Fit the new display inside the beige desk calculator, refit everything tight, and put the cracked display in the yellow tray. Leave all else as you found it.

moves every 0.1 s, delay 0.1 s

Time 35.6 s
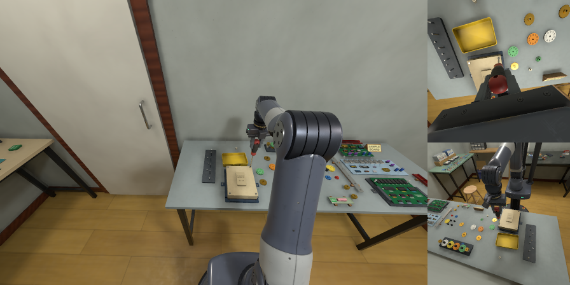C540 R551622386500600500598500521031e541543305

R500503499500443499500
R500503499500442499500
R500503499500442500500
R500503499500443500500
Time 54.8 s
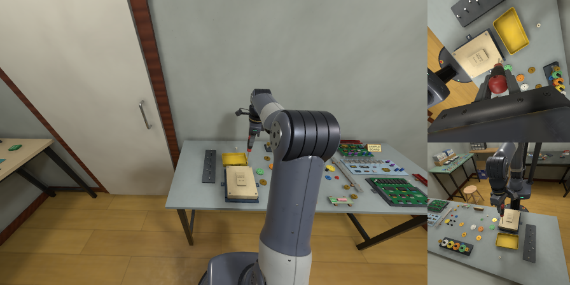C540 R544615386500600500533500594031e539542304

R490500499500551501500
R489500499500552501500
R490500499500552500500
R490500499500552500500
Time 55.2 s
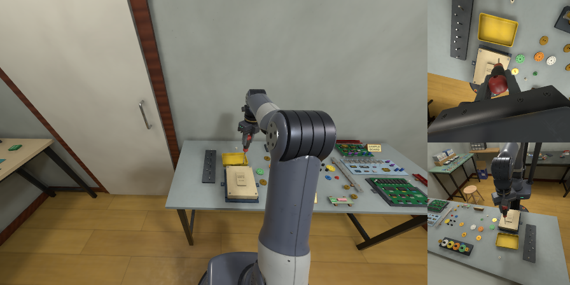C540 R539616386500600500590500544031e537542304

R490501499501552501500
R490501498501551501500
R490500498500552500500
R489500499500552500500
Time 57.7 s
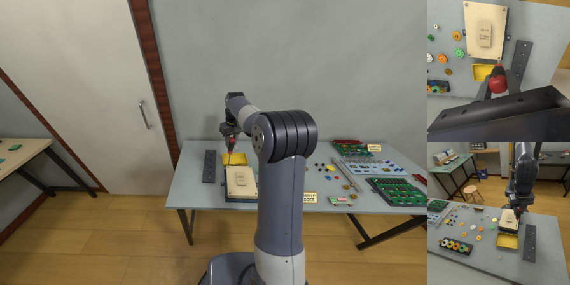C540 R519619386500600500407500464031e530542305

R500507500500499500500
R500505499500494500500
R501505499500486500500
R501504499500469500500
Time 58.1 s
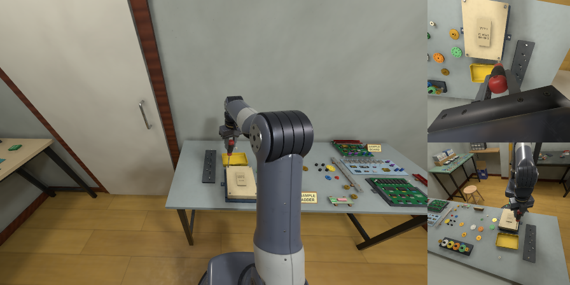C540 R519623387500600500408500460031e529543306

R501504499500452500500
R501504500500444500500
R501504500500442499500
R500504500500442499500
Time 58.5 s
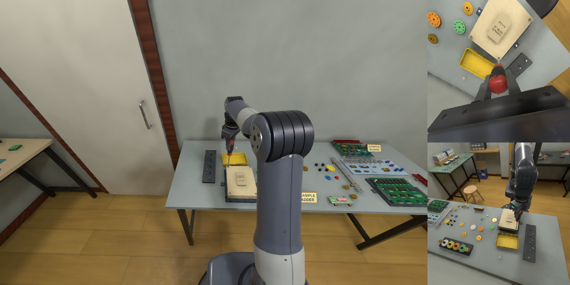C540 R519623387500600500449500414031e529543306

R500504500500442499500
R501503500499442500500
R501503500499441500500
R500503499500442500500
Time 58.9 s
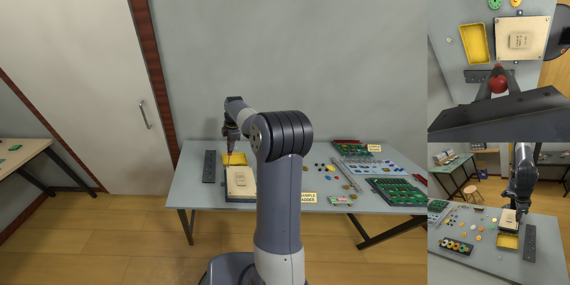C540 R519623387500600500534500406031e529543306

R500503499500442499500
R500503500500442499500
R500503500499442500500
R500503500499442500500
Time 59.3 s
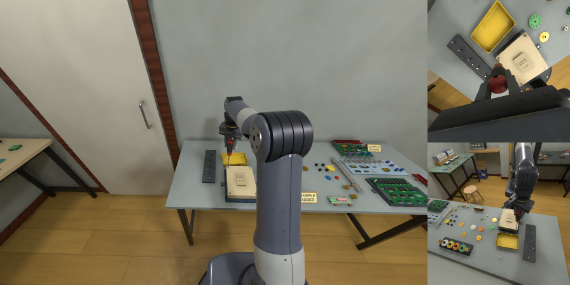C540 R519623387500600501594500466031e529543306

R500503499500442500500
R500503499500442500500
R500503499500442499500
R500503499500441499500
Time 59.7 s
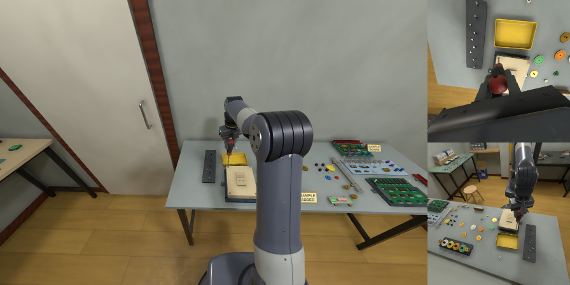C540 R518623387500600500587500550031e529543306

R500503499500442500500
R501503499500443500500
R501503499500442499500
R501503499500442499500
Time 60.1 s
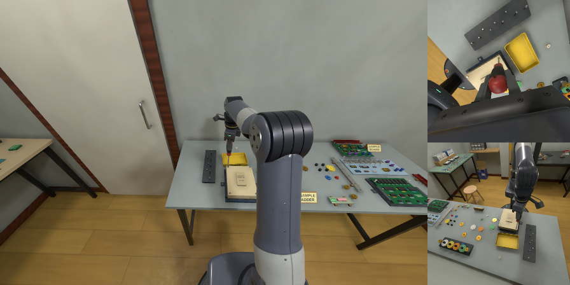C540 R518623387500600501517499599031e529543306

R501503499500442499500
R501503499500442499500
R501503499500442499500
R501503499500442499500
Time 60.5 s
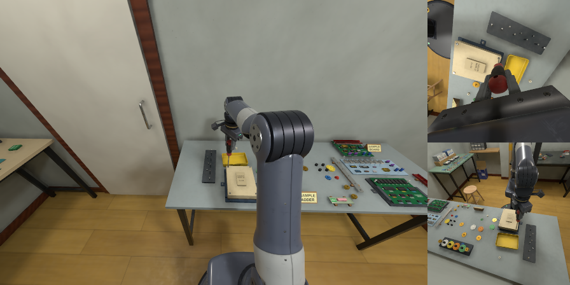C540 R518623387500600501435499576031e529543306

R501503499499446499500
R501504500499466500500
R501504499500488500500
hold
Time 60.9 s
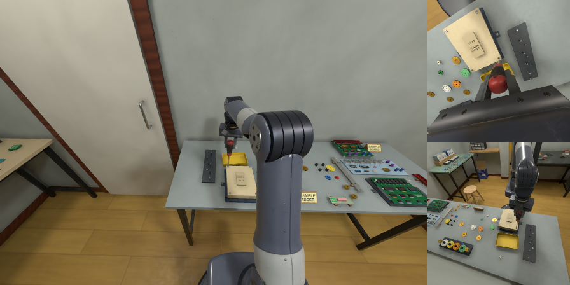C540 R519623387500600500401500514031e529543306

hold
R501498500500505500500
R501492500500511500500
R500491500500518500500
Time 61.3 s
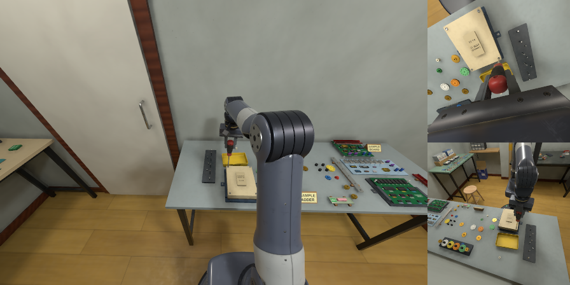C540 R519623387500600500401500515031e529543306

R500495499500526500500
R500499499500539501500
R501499499500551501500
R501499499500557500500
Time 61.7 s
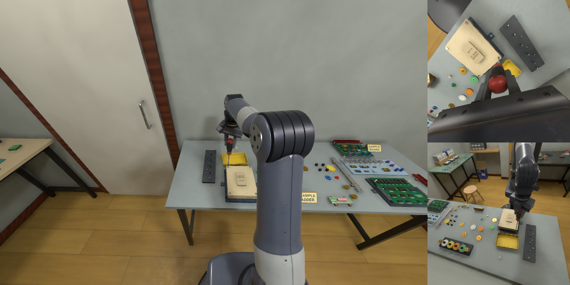C540 R518620387500600500416500554031e529543305

R500499499500557500500
R500499499500557501500
R501499500500556501500
R501499500500557500500
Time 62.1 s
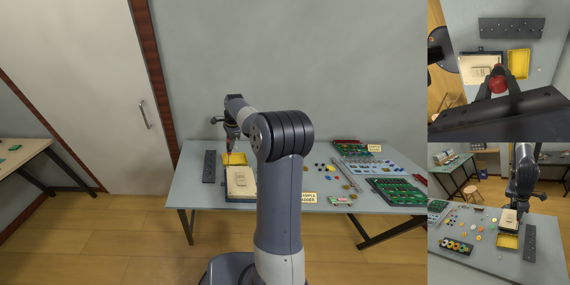C540 R518620387500600500486500599031e529543305

R501499499500557500500
R500499499501557500500
R501499499501558501500
R501499499500558501500
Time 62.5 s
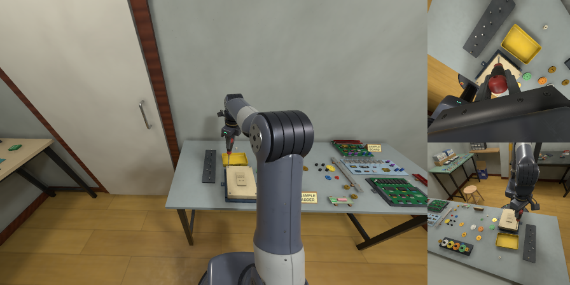C540 R518620387500600500566500575031e529543306

R501499499500557501500
R501499499500557500500
R501499499500557500500
R501499499501557501500
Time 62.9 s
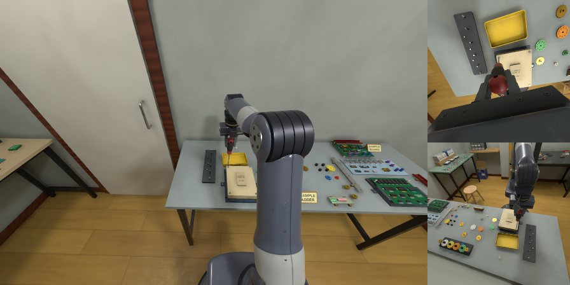C540 R519620387500600500600500497031e529543306

R501499499501557501500
R501499499500558501500
R501500499500558500500
R501499499500558500500
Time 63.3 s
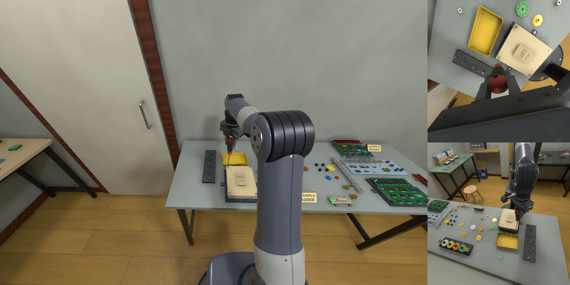C540 R519620387500600500562500422031e529543306

R500499499501554501500
R500501499501541501500
R501503498500526500500
R501506498500510500500
